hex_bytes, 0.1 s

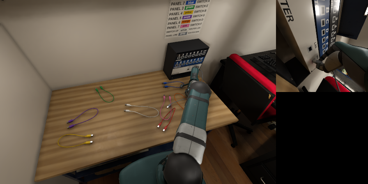R 470 663 828, 54 28 80, -6 -93 37, 2, tips 14 34 124, 16 57 126, 7 45 65. Base. Head -15 49. Camera 1562, 0 75 66, 100 0 0

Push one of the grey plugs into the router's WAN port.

7F680C80C800800800FFF8138117FC80D7F27F3800800800800800800800800
